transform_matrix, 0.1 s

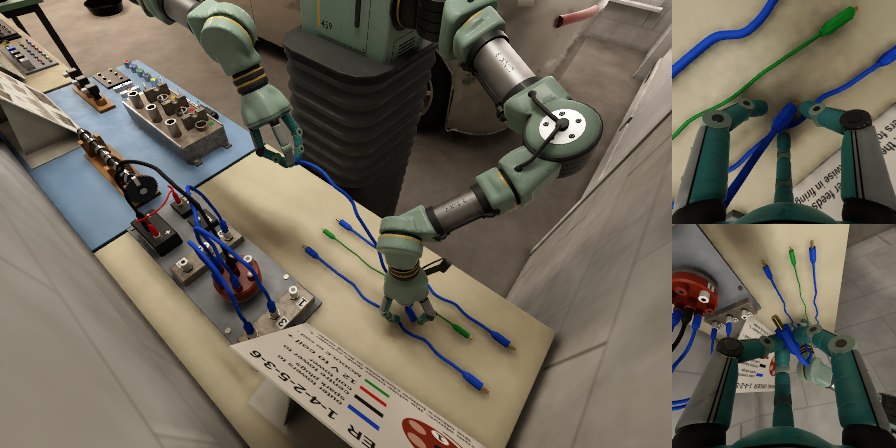R 422 146 1092, 0 50 -87, -63 67 39, 8, tips 0 -9 142, 19 9 146, -6 1 141. L 416 492 848, 1 31 -95, 0 95 31, 43, tips 0 29 146, 26 -15 147, -25 -15 146. Base. Camera 733 536 1535, -46 -39 -80, -66 75 2
right matrix: -0.776 -0.631 -0.003 0.422 -0.549 0.672 0.497 0.146 -0.312 0.387 -0.868 1.092; gripper: 0.008; thumb: 0.000 -0.009 0.142; index: 0.019 0.009 0.146; middle: -0.006 0.001 0.141
left matrix: -1.000 0.003 0.008 0.416 0.005 0.952 0.306 0.492 -0.007 0.306 -0.952 0.848; gripper: 0.043; thumb: 0.000 0.029 0.146; index: 0.026 -0.015 0.147; middle: -0.025 -0.015 0.146
base: 0.000 0.000 0.000

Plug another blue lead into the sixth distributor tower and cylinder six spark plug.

right matrix: -0.776 -0.631 -0.003 0.423 -0.549 0.671 0.498 0.146 -0.313 0.388 -0.867 1.092; gripper: 0.000; thumb: 0.000 0.003 0.135; index: -0.009 -0.009 0.127; middle: 0.012 -0.002 0.129
left matrix: -1.000 0.002 0.009 0.417 0.005 0.952 0.306 0.492 -0.008 0.306 -0.952 0.849; thumb: 0.000 0.030 0.146; index: 0.025 -0.014 0.147; middle: -0.025 -0.014 0.147
